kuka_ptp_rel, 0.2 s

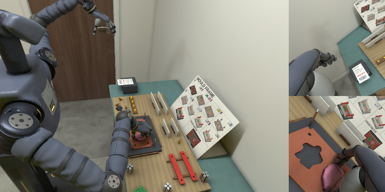R joints 59 31 -80 109 30 -74 64, 519 -42 54, 1 0 -100, 97 26 1, 62, tips 15 9 125, 23 85 126, 6 87 125, -10 40 62, -21 39 56. L joints 38 109 -2 108 108 -82 17, 384 451 450, 0 0 -100, -100 0 0, 96, tips 15 12 123, 21 -106 124, 4 -106 125, -13 -107 122, -28 -104 102. Torso joints 709. Base. Camera 328 -667 847, 23 75 -62, 97 -24 7

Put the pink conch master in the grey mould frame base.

R: PTP_REL {A1 1.02, A2 0.16, A3 0.92, A4 1.38, A5 1.30, A6 -1.70, A7 -0.22}
R: GRIP(80.8)
R: SET_thumb({thumb_x 0.0, thumb_y -11.0, thumb_z -0.9})
R: SET_index({index_x 0.4, index_y 4.4, index_z -0.5})
R: SET_middle({middle_x 0.0, middle_y 4.8, middle_z 0.7})
R: SET_ring({ring_x 0.0, ring_y -0.1, ring_z 1.3})
R: SET_little({little_x -0.3, little_y 0.1, little_z 1.3})
L: PTP_REL {A1 0.67, A2 -0.03, A3 -0.40, A4 0.15, A5 0.02, A6 -0.18, A7 0.01}
